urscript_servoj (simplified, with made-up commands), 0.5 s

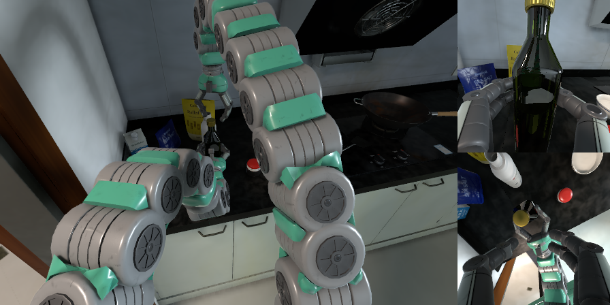R joints 14 12 -5 11 8 33 122, 676 -278 324, 0 1 -100, -63 -78 -1, 48, tips 0 -34 145, 12 32 146, -12 31 146. L joints -52 18 8 28 20 -26 77, 707 -275 157, 94 -34 -4, -34 -94 0, 54, tips 0 36 145, 12 -34 146, -12 -34 146. Camera 27 -35 750, 69 -32 -65, -42 -91 0
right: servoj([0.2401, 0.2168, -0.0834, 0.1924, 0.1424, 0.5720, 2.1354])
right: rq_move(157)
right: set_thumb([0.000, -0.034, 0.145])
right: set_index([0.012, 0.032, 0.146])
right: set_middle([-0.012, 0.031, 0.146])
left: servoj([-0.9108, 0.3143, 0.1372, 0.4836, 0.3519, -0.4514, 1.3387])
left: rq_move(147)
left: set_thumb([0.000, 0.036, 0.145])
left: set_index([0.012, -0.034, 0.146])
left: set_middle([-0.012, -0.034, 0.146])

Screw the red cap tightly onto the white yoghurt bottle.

right: servoj([0.2396, 0.2136, -0.0829, 0.1953, 0.1427, 0.5722, 2.1337])
right: set_middle([-0.012, 0.032, 0.146])
left: servoj([-0.9964, 0.3491, 0.2172, 0.3986, 0.5938, -0.4216, 1.1432])
left: rq_move(176)
left: set_thumb([0.000, 0.003, 0.134])
left: set_index([0.012, -0.007, 0.139])
left: set_middle([-0.012, -0.007, 0.139])
